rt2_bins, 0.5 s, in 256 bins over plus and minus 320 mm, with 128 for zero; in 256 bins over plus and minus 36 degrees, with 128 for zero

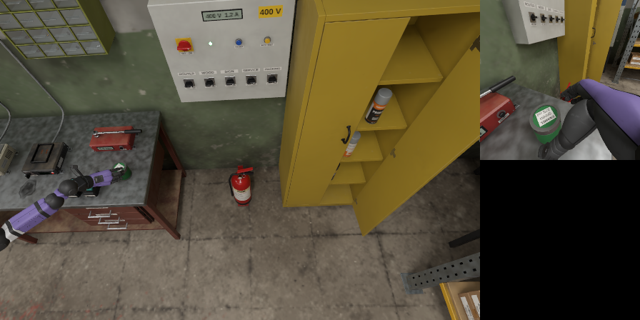R 344 -294 996, 64 8 -76, 13 -99 0, 93, tips 15 -10 122, 21 104 119, 4 105 123, -12 106 119, -29 101 98. Base. Camera -382 -1027 2236, 51 3 -86, -4 -100 -6

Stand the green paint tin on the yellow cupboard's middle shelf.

0 127 123 125 128 128 125 0 128 128 128 128 128 128 128 128 128 128 128 128 128 128 128 128 128 128
